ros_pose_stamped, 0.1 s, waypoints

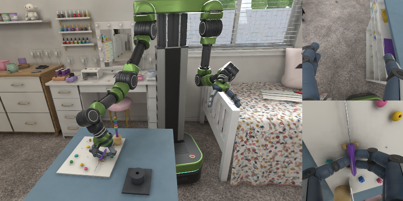R 594 -514 736, -16 -18 -97, -24 -95 21, 7, tips 0 -12 128, 12 12 130, -12 11 130. L 509 140 919, 75 -13 -64, -18 -98 0, 126, tips 0 75 145, 12 -74 147, -12 -74 147. Camera 1308 -350 1333, -91 11 -40, 13 99 -3
right_pose: {position: {x: 0.5939, y: -0.5135, z: 0.7362}, orientation: {x: 0.984, y: -0.131, z: -0.066, w: 0.098}}
right_gripper: {position: 0.0067}
right_thumb: {thumb_x: 0.0000, thumb_y: -0.0124, thumb_z: 0.1279}
right_index: {index_x: 0.0115, index_y: 0.0116, index_z: 0.1299}
right_middle: {middle_x: -0.0115, middle_y: 0.0112, middle_z: 0.1299}
left_pose: {position: {x: 0.5094, y: 0.1405, z: 0.9192}, orientation: {x: 0.903, y: -0.080, z: 0.421, w: 0.037}}
left_gripper: {position: 0.1261}
left_thumb: {thumb_x: 0.0000, thumb_y: 0.0752, thumb_z: 0.1454}
left_index: {index_x: 0.0115, index_y: -0.0741, index_z: 0.1465}
left_middle: {middle_x: -0.0115, middle_y: -0.0741, middle_z: 0.1465}

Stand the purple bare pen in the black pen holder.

right_pose: {position: {x: 0.5937, y: -0.5134, z: 0.7664}, orientation: {x: 0.984, y: -0.135, z: -0.059, w: 0.098}}
right_gripper: {position: 0.0000}
right_thumb: {thumb_x: 0.0000, thumb_y: -0.0079, thumb_z: 0.1254}
right_index: {index_x: 0.0115, index_y: 0.0077, index_z: 0.1279}
right_middle: {middle_x: -0.0115, middle_y: 0.0081, middle_z: 0.1282}
left_pose: {position: {x: 0.5095, y: 0.1406, z: 0.9184}, orientation: {x: 0.902, y: -0.085, z: 0.422, w: 0.039}}
